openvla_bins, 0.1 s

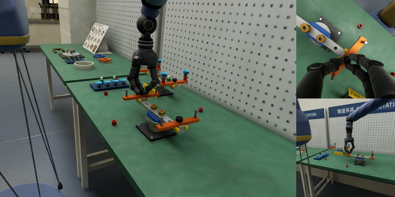R -21 -37 924, -6 92 38, -89 -22 39, 6, tips 0 -15 175, 15 18 178, -15 9 176. Base. Camera 446, 6 -92 -38

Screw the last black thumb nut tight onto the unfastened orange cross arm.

128 128 128 129 112 121 0 128 128 128 128 128 128 128 128 128 128 128 128
